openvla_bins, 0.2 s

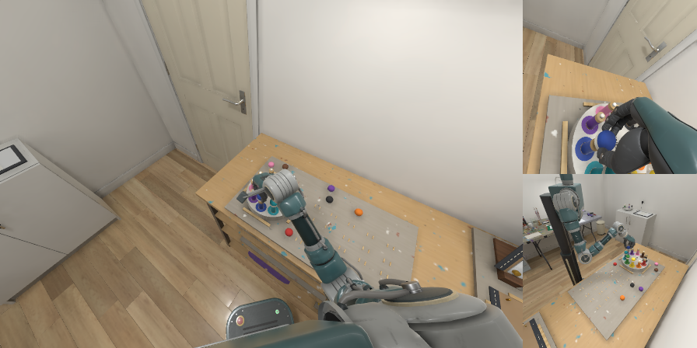R -2 82 672, -1 63 78, -36 -73 58, 23, tips 15 27 124, 24 64 125, 6 65 125, -10 43 56, -22 42 51. Base. Camera 716, 0 -63 -78

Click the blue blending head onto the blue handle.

128 130 130 131 131 126 22 128 127 128 128 128 128 128 128 128 128 128 128 128 128 128 128 128 128
